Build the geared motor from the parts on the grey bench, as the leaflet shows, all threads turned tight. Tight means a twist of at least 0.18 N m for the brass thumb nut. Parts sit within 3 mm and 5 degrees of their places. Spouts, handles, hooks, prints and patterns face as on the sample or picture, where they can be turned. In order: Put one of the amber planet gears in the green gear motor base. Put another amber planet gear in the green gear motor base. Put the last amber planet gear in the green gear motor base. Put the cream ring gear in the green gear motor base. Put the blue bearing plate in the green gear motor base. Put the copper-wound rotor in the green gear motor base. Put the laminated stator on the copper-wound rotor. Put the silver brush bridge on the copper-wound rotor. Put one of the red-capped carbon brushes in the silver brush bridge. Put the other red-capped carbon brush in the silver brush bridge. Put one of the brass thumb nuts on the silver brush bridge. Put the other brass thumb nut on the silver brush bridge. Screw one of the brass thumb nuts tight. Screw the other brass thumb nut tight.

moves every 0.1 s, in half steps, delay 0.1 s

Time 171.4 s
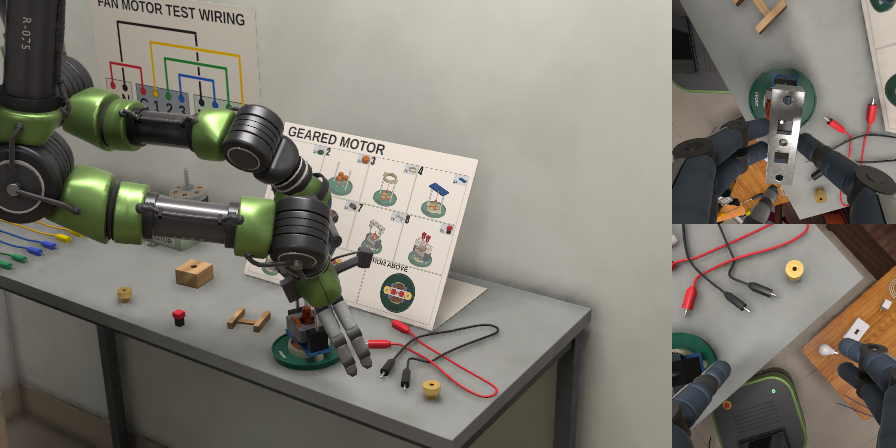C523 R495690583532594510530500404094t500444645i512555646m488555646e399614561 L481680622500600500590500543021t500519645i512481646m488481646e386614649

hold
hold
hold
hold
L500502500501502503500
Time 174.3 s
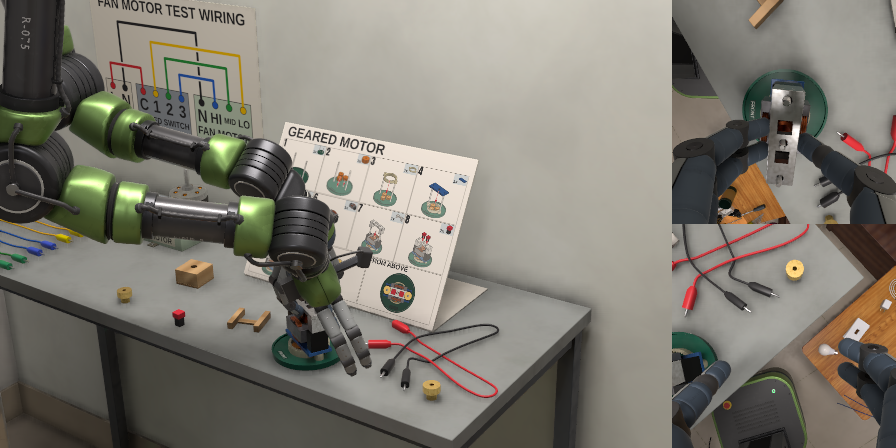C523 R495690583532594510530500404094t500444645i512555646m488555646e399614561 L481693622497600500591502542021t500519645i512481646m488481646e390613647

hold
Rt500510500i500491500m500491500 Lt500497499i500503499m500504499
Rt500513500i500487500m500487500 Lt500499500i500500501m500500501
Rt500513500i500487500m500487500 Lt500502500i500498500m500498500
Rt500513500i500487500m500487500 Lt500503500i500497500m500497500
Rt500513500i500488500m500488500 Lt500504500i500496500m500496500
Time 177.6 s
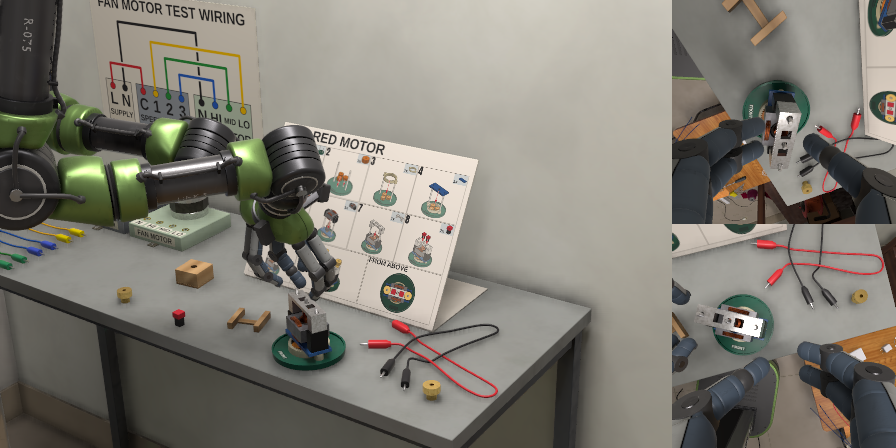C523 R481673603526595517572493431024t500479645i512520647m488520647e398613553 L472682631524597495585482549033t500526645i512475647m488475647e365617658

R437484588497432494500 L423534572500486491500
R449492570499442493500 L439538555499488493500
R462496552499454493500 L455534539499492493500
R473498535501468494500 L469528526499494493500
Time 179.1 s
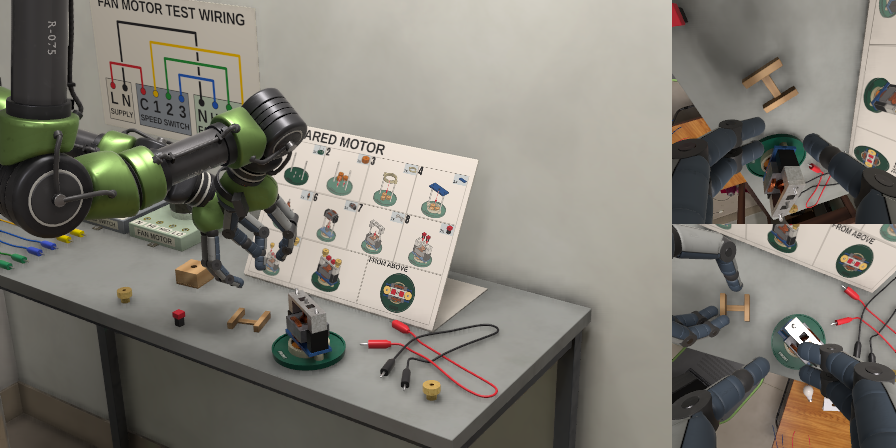C523 R467670622521594527596485478024t500479645i512520647m488520647e406615549 L456690646534594496578475558033t500526645i512475647m488475647e346614664

B505511528
B507516539
R499500506 B509520549
B510524558
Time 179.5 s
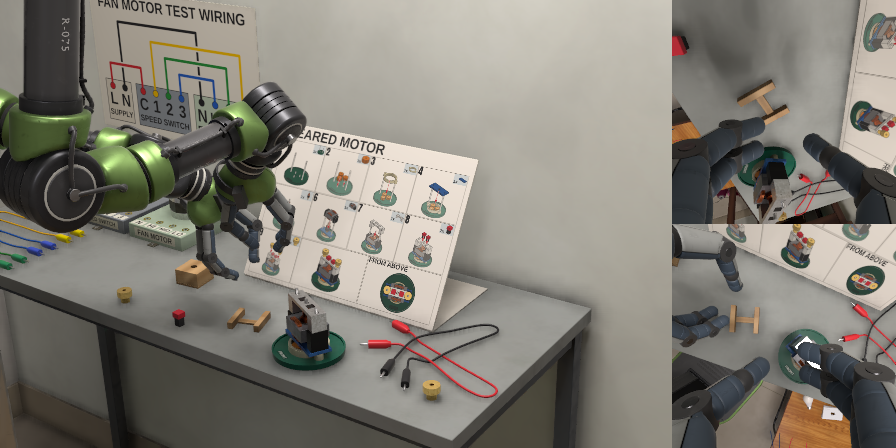C523 R465670632518594529598486484024t500479645i512520647m488520647e409615555 L452690655534594498573475563033t500526645i512475647m488475647e341614666

B511527566
B512530573
B513531578
B513533581
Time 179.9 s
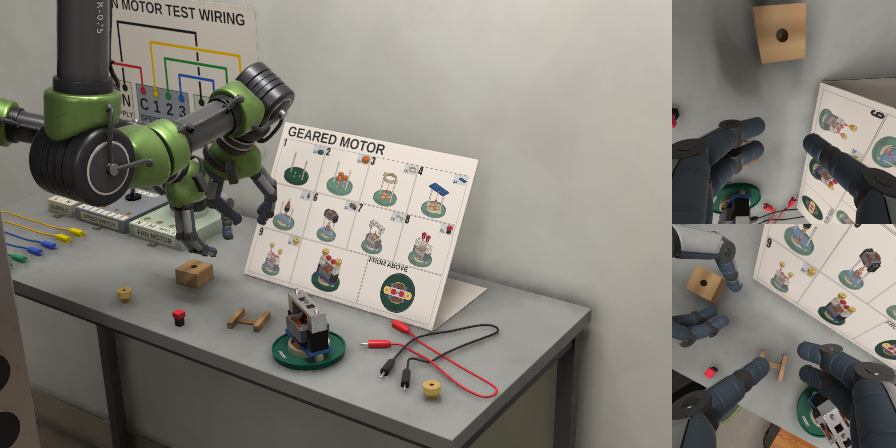C523 R456670661513594532599486503024t500479645i512520647m488520647e415615574 L439690681534594504560475576033t500526645i512475647m488475647e328614670

B513533582
B513533582
B513532580
B512531576
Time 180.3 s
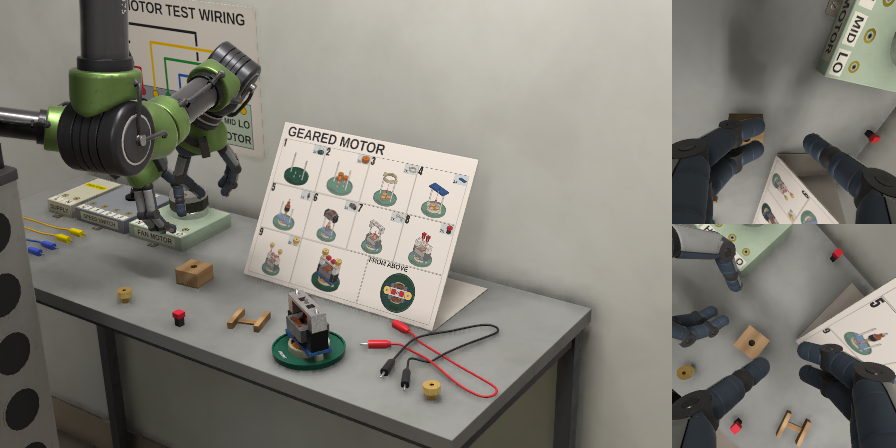C523 R436670692505594534595486526024t500479645i512520647m488520647e417615598 L415690708532594512541475588033t500526645i512475647m488475647e310614671

B511529570
B510526563
B509522555
B508518545
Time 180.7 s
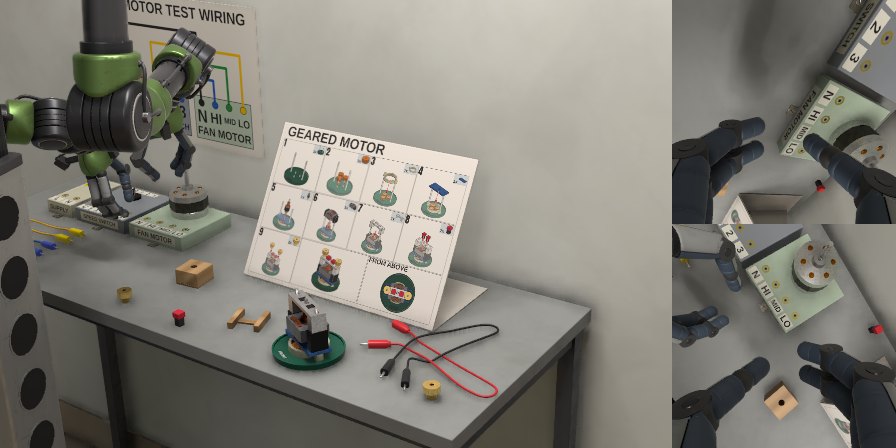C523 R413670716498594534588485545024t500479645i512520647m488520647e414615619 L389690726529594518522475594033t500526645i512475647m488475647e294614669

B506514535
B505509523
B502504512
hold
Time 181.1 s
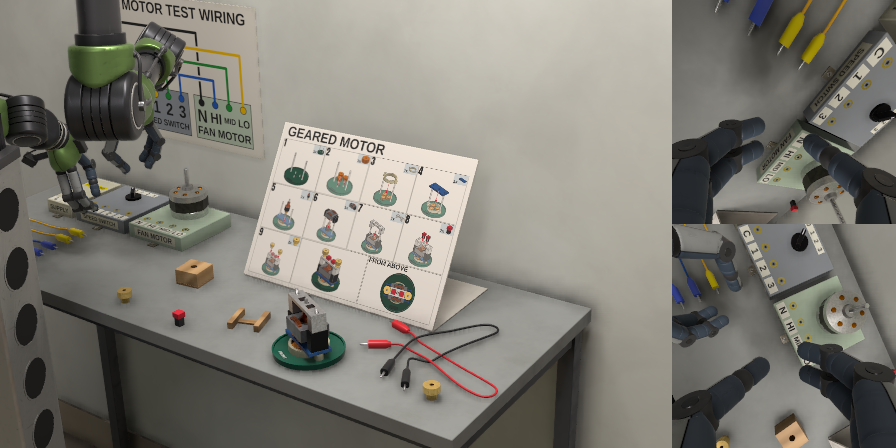C523 R399670726495594533583485554024t500479645i512520647m488520647e411615630 L374690734527594521512475596033t500526645i512475647m488475647e286614666

hold
hold
hold
hold
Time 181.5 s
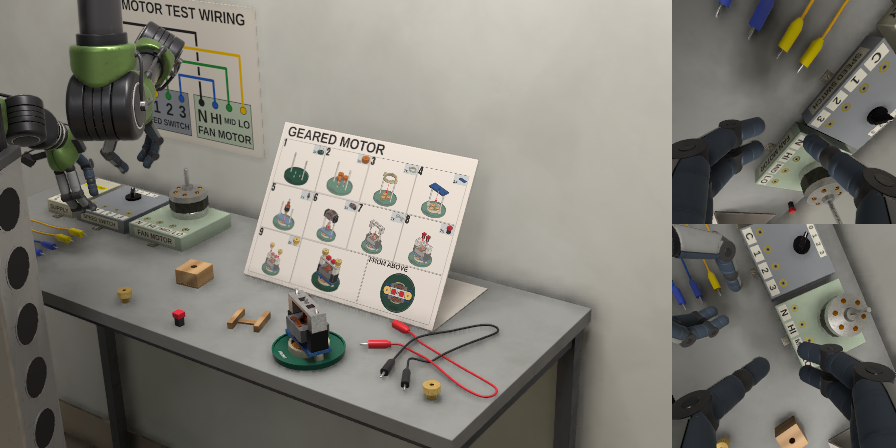C523 R399670726494594534582486555024t500479645i512520647m488520647e411615631 L374690734526594522511475596033t500526645i512475647m488475647e286614666

R502500501501494498500
R511500501505486495500
R528502505509472487500
R548502509513456478500
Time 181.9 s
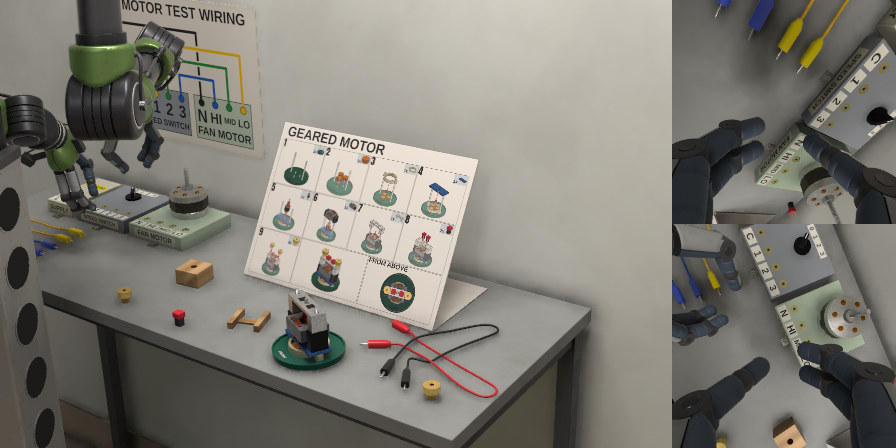C523 R400670726494594534581484557024t500479645i512520647m488520647e411615631 L374690734526594522511475596033t500526645i512475647m488475647e286614666

R570508516518440465500
R592512521520428454500
R611522526517420442500
R625530531511414436500
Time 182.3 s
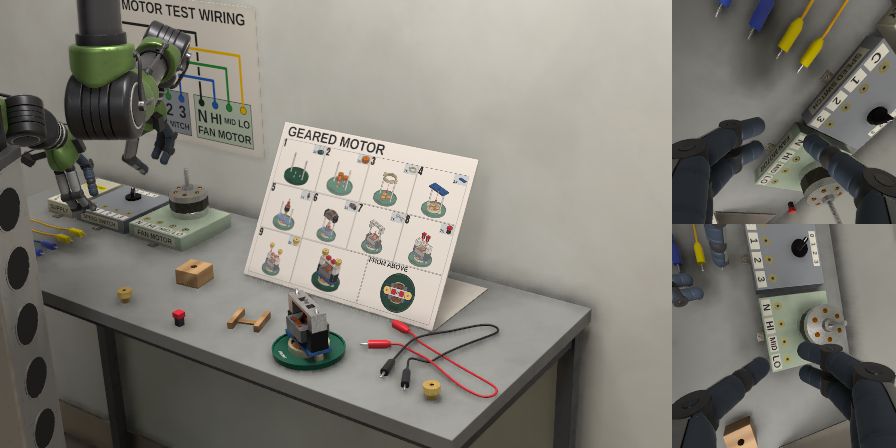C523 R409671728498591541559468574024t500479645i512520647m488520647e410615633 L374690734526594522511475596033t500526645i512475647m488475647e286614666

R636540534501410430500
R643550537494410427500
R647562536485410430500
R645572536477410433500
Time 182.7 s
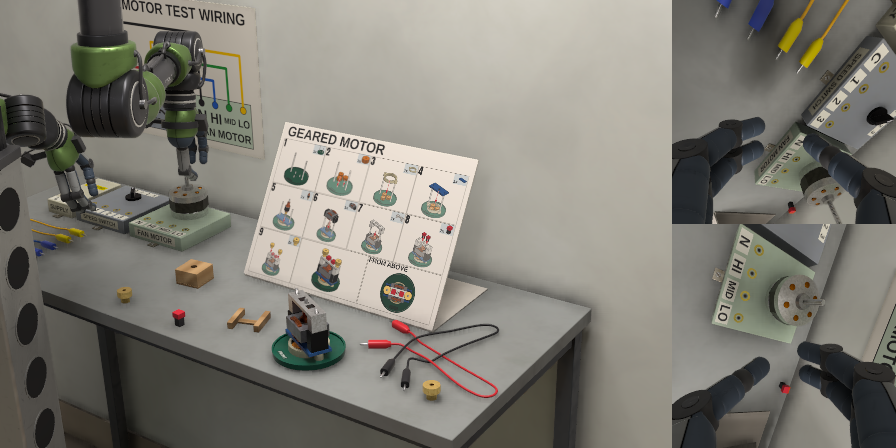C523 R429677734508588547507453588024t500479645i512520647m488520647e410616639 L374690734526594522511475596033t500526645i512475647m488475647e286614666

R634578535468410444500
R621582532460414454500
R602582528455422468500
R584578525452432481500
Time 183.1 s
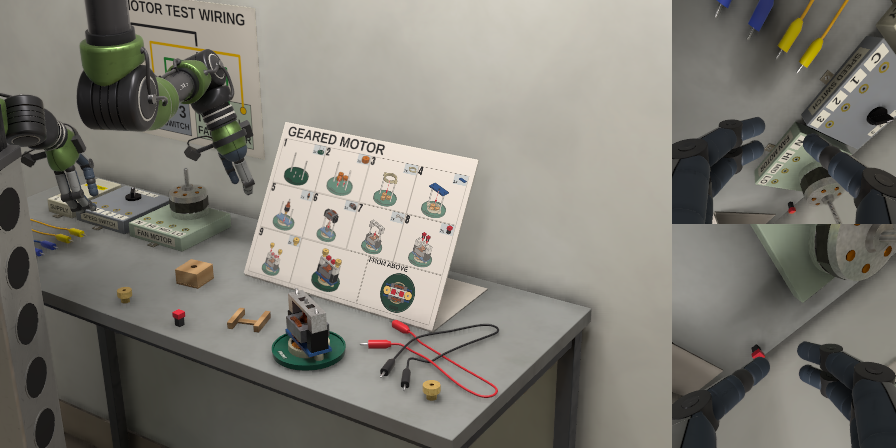C523 R451688740515591540453471583024t500479645i512520647m488520647e412617650 L374690734526594522511475596033t500526645i512475647m488475647e286614666

R564566519454444491500
R547554513460456497500
R531538507469470499500
R517524504480480501500
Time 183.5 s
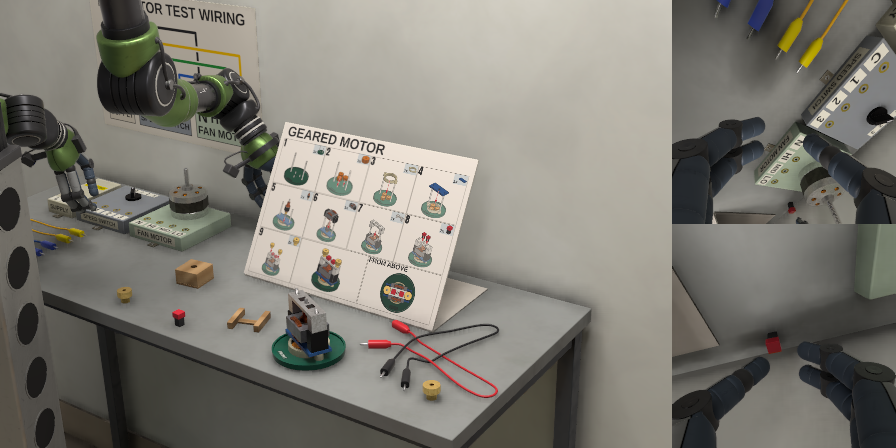C523 R462700743512597521426494567024t500479645i512520647m488520647e417615665 L374690734526594522511475596033t500526645i512475647m488475647e286614666

R508512500488488501500
hold
hold
R500500500
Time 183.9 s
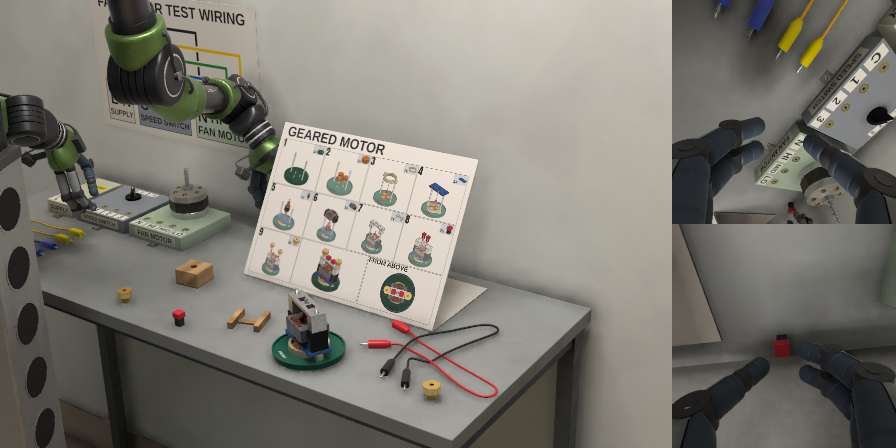C523 R464703743509599513420500560024t500479645i512520647m488520647e420614671 L374690734526594522511475596033t500526645i512475647m488475647e286614666

hold
hold
R500502498500502500500
R499506496
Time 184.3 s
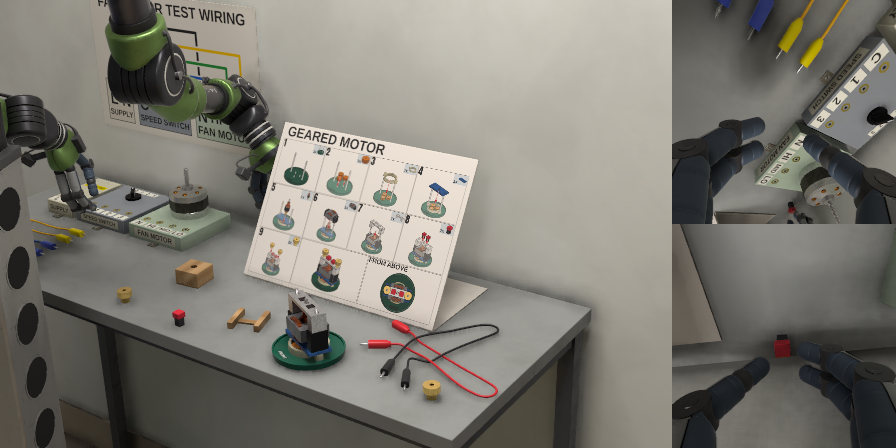C523 R464703743509599513420500560024t500479645i512520647m488520647e420614672 L374690734526594522511475596033t500526645i512475647m488475647e286614666

R499514496500504500500
R499520494
R499524496
R499522496
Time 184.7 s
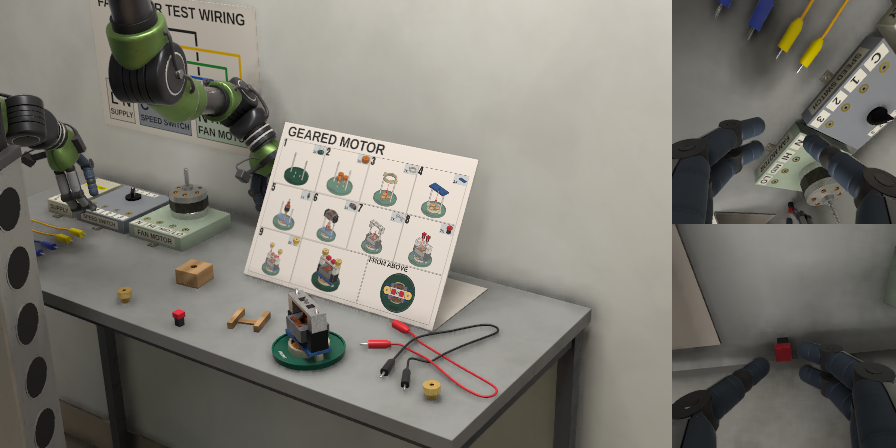C523 R464705743510599512421500561024t500479645i512520647m488520647e420613673 L374690734526594522511475596033t500526645i512475647m488475647e286614666

R500518498
hold
R500506500
hold
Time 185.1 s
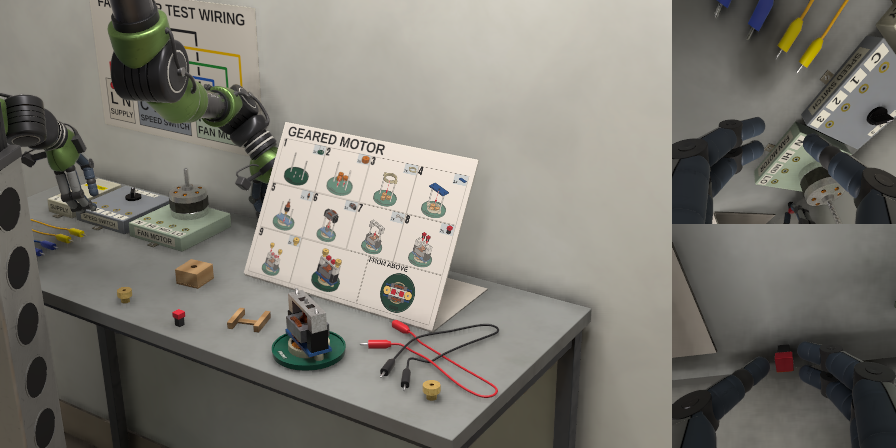C523 R464708743510599512421500562024t500479645i512520647m488520647e421613674 L374690734526594522511475596033t500526645i512475647m488475647e286614666

hold
hold
hold
Rt500505500i500495500m500495500
R499498496
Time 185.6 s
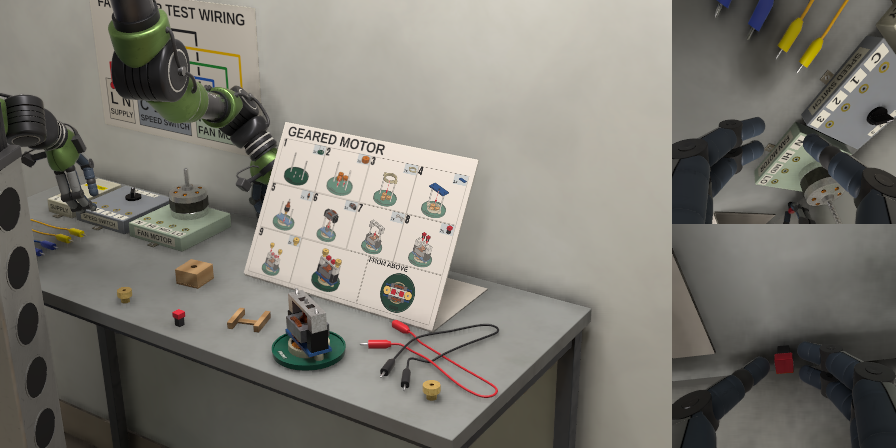C523 R465709743510599512421500562024t500479645i512520647m488520647e421613674 L374690734526594522511475596033t500526645i512475647m488475647e286614666

Rt500505500i500494500m500494500
Rt500501500i500499500m500499500
R500498498t500504499i500496499m500496499
Rt500502500i500498500m500498500
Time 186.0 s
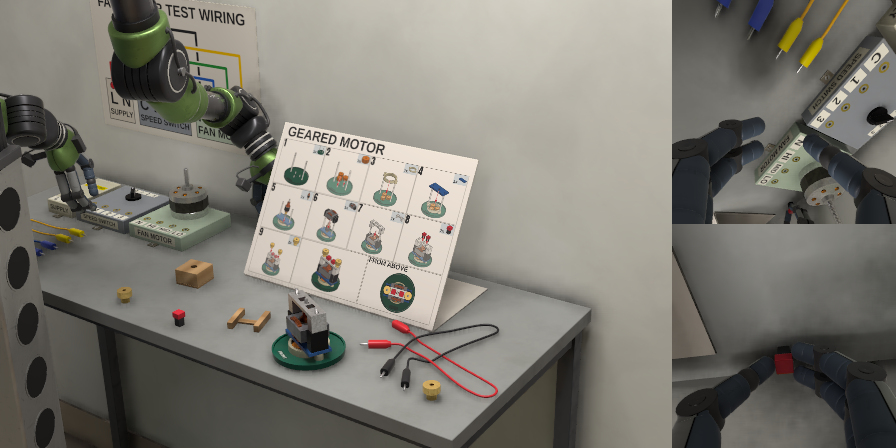C523 R465709743510599512421500562015t500484645i512515647m488515647e421613674 L374690734526594522511475596033t500526645i512475647m488475647e286614666

Rt500503499i500497499m500497499
Rt500505498i500495498m500495498
Rt500507497i500494498m500494498
hold
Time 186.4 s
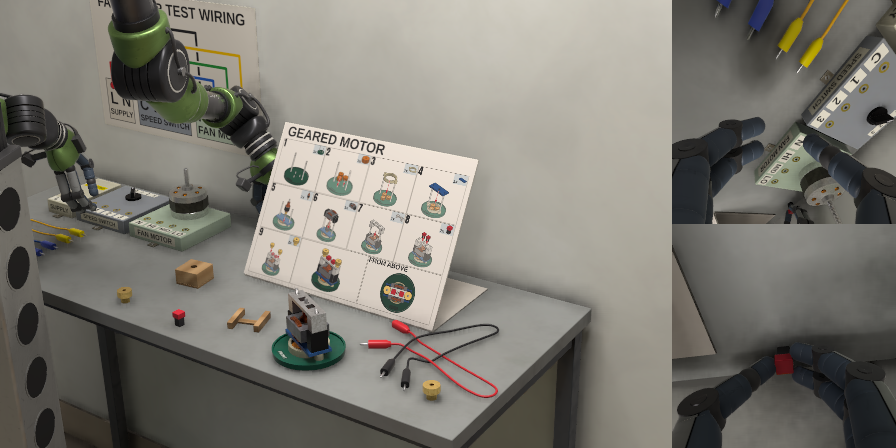C523 R465709743510599512421500562011t500485645i512514646m488514646e421613674 L374690734526594522511475596033t500526645i512475647m488475647e286614666

hold
R498492499
R498484499
R495466497502498500500
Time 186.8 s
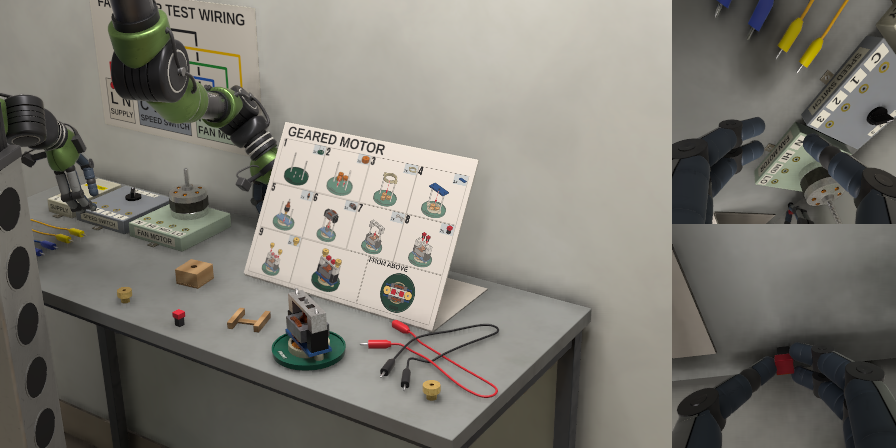C523 R465708743510599512421500562010t500486645i512513646m488513646e421613674 L374690734526594522511475596033t500526645i512475647m488475647e286614666

R491448498506492499500
R478428495515480492500
R459414494519466487500
R434400490523452484500
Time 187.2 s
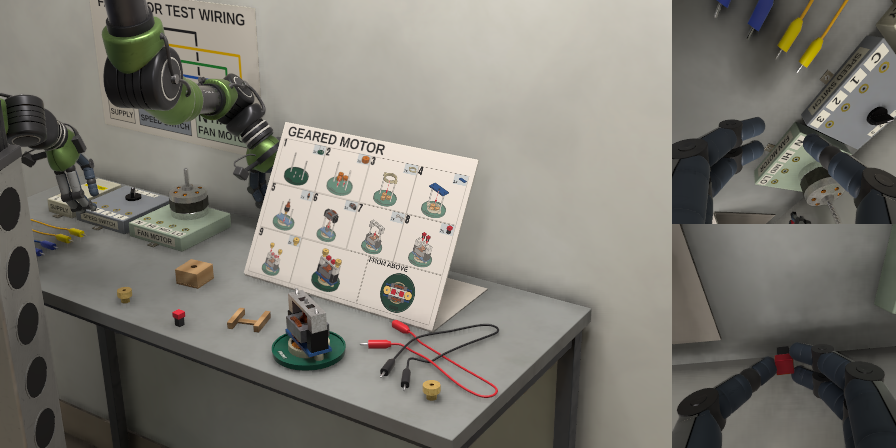C523 R463701743510598517418499557010t500486645i512513646m488513646e418615668 L374690734526594522511475596033t500526645i512475647m488475647e286614666

R411390489520440483500
R388388488514430482500
R374392490506424482500
R366406490501420485500
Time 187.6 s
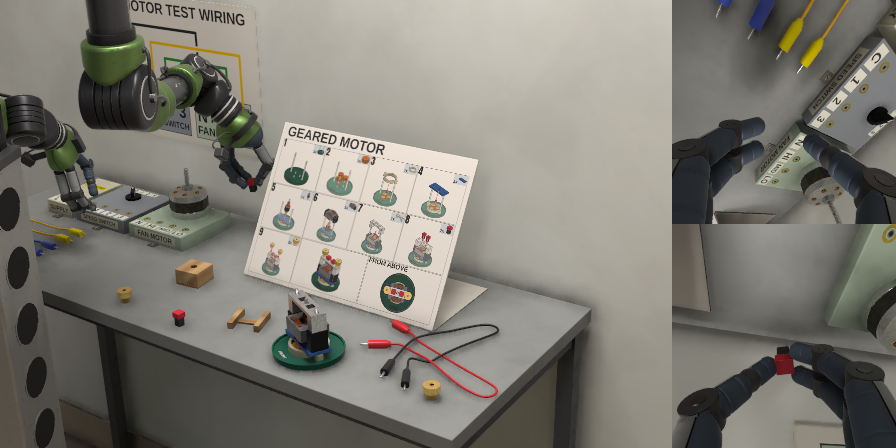C523 R452686742512595528406502534010t500486644i512513646m488513646e412617649 L374690734526594522511475596033t500526645i512475647m488475647e286614666

R364422490497420486500
R370442491497422488500
R380458490497426488500
R399472492500434490500
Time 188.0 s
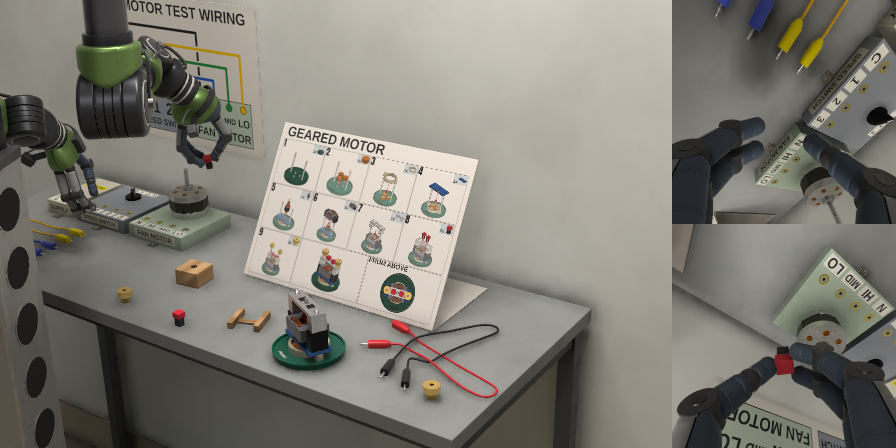C523 R432673741507595532401510494010t500486644i512513646m488513646e413616636 L374690734526594522511475596033t500526645i512475647m488475647e286614666

R420482493501444489500
R443490494502458493500
R462496497503470495500
R479498497501482498500
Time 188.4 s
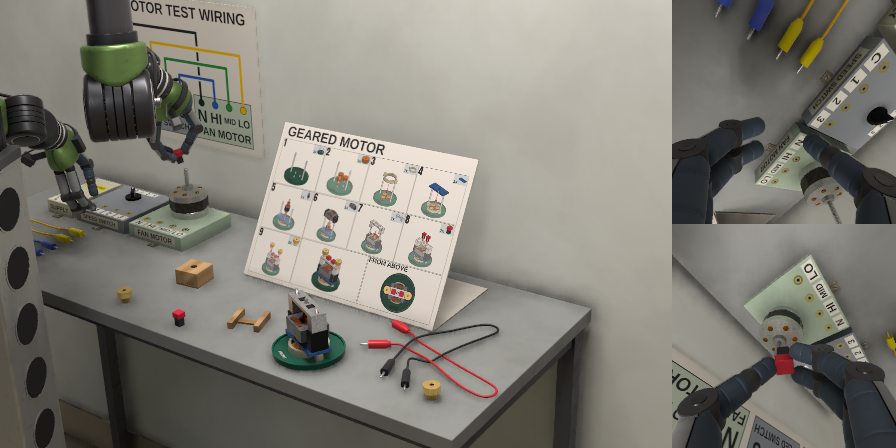C523 R417670740502594533409516461010t500486644i512513646m488513646e416614630 L374690734526594522511475596033t500526645i512475647m488475647e286614666

hold
R496500499502496500500
hold
R500500498
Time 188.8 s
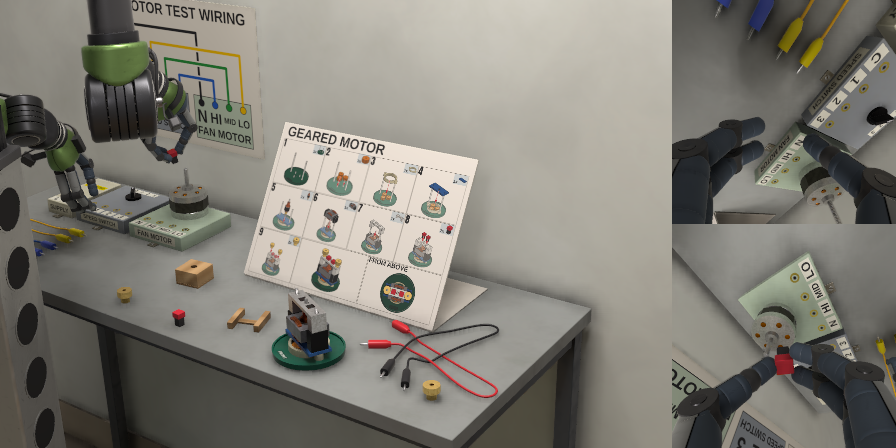C523 R415670740501594534412517456010t500486644i512513646m488513646e417614629 L374690734526594522511475596033t500526645i512475647m488475647e286614666

hold
B499499499
B495496494
B488490484
B478483471
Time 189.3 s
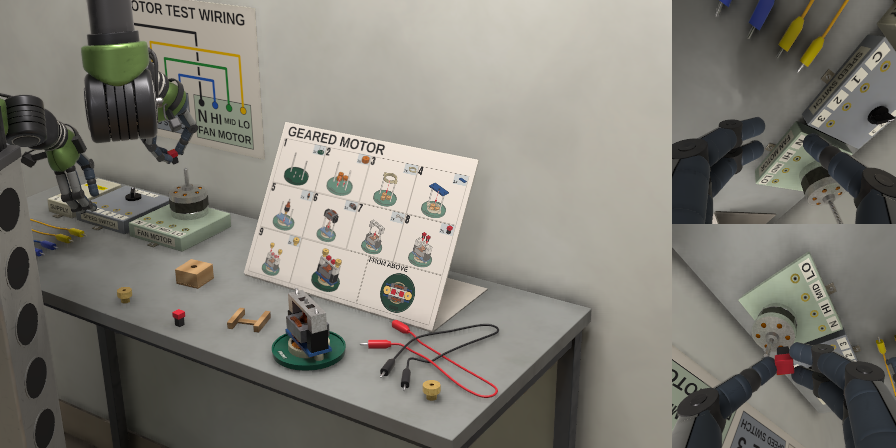C523 R415670739501594534412517456010t500486644i512513646m488513646e417614627 L374690734526594521511475596033t500526645i512475647m488475647e286614665

B468477459
B460471449
B454466441
B449463434
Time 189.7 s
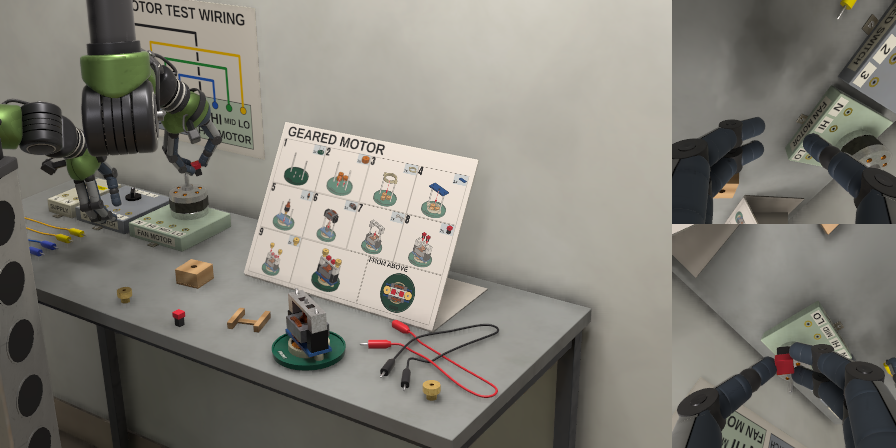C523 R428670722504594534408517464010t500486644i512513646m488513646e420614606 L387690720528594519520475595033t500526645i512475647m488475647e294614659

B445461430
B444461428
B444461428
B446462430
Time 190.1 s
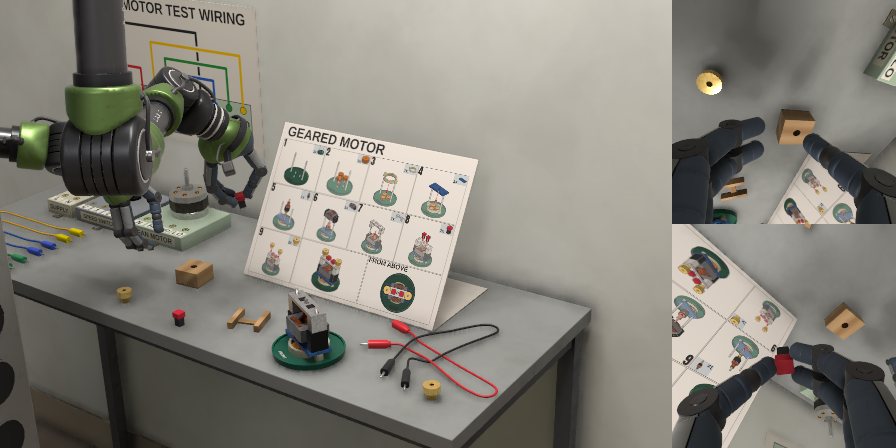C523 R454670675511594533403517485010t500486644i512513646m488513646e421614568 L413690682532594512540475588033t500526645i512475647m488475647e308614644

B450464435
B455468443
B462473451
B470478461
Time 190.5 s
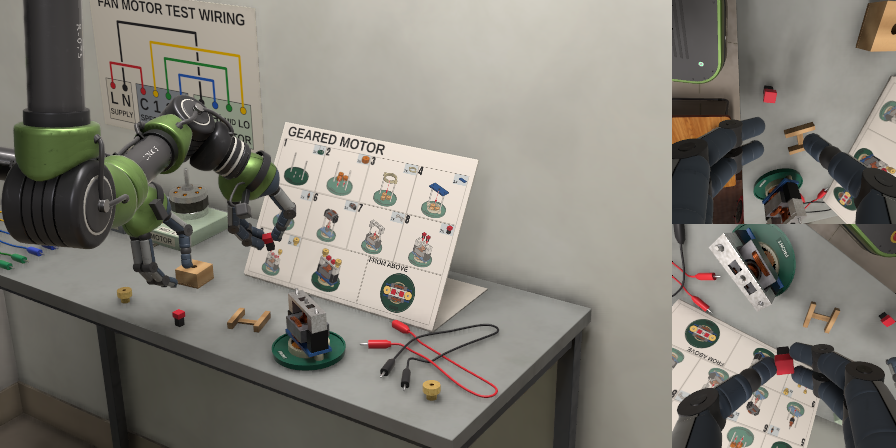C523 R467670630517594530402517504010t500486644i512513646m488513646e414614533 L428690645533594507556475579033t500526645i512475647m488475647e318614629

B480484473
B489491486
hold
hold
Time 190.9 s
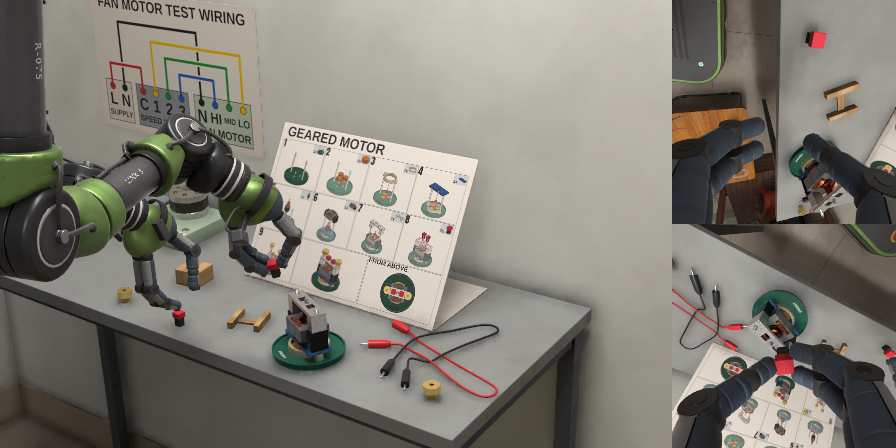C523 R469669609520594529402517512010t500486644i512513646m488513646e409614517 L432689627534594504563474574033t500526645i512475647m488475647e321614621

hold
Rt500505499i500494498m500494498
hold
R497498494500500500500
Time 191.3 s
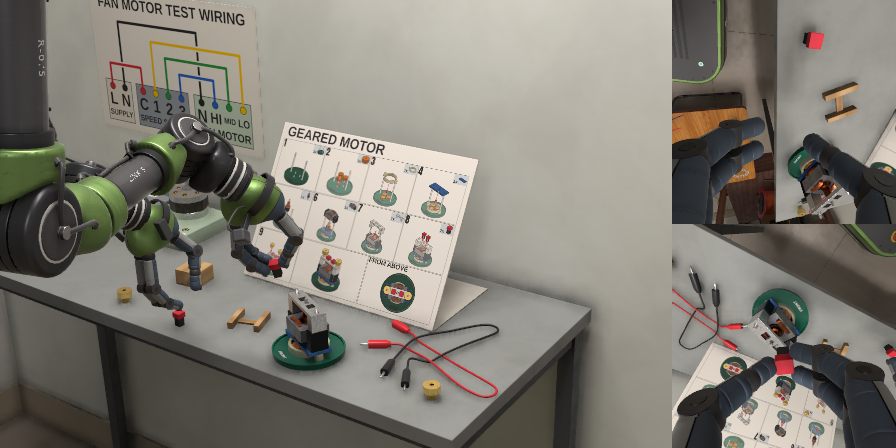C523 R470670611520594528402517512010t500486645i512513646m488513646e409614517 L432690629534594503563475574033t500526645i512475647m488475647e321614621

R498498496
hold
hold
hold
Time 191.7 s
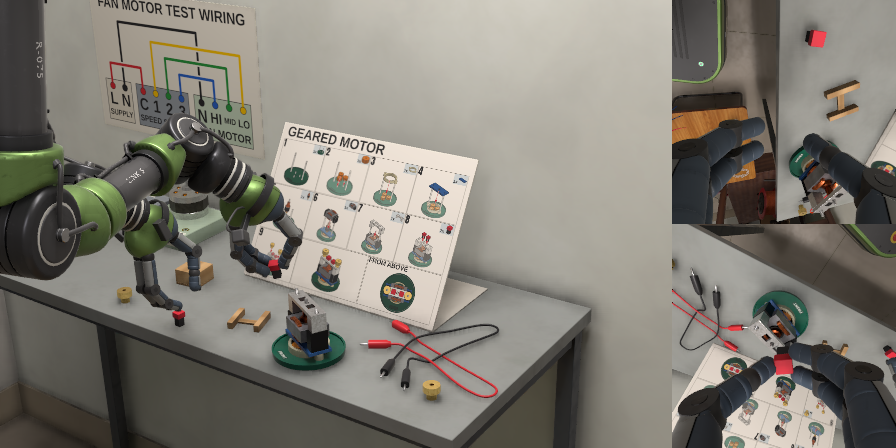C523 R470670610520594528402517512011t500485645i512513646m488513646e409614517 L432690628534594503563475574033t500526645i512475647m488475647e321614621

R502500504497496500500t500505498i500495498m500496498
R505500507496490502500
R512502519492478503500i500496498
R520506532489468503500t500506498i500495498
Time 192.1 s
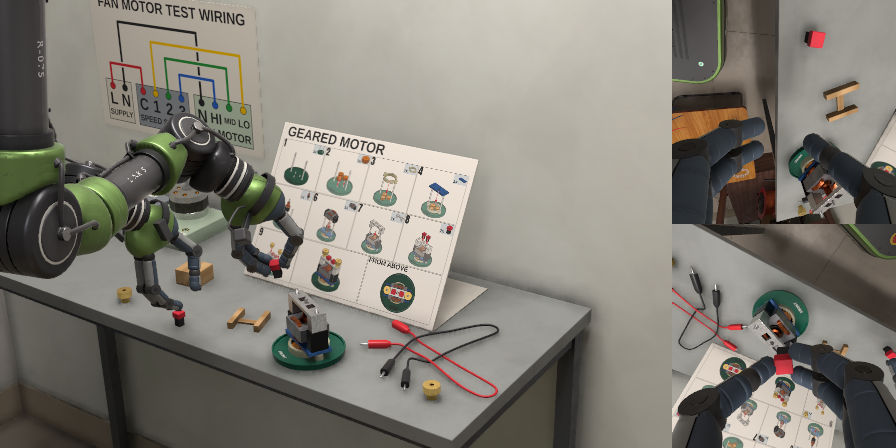C523 R470670610520594527402517511011t500485645i512513646m488513646e409614518 L432690628534594503563475574033t500526645i512475647m488475647e321614621

R529514545486456503500
R537522555486450503500
R539534558485448508500
R539540555485450513500
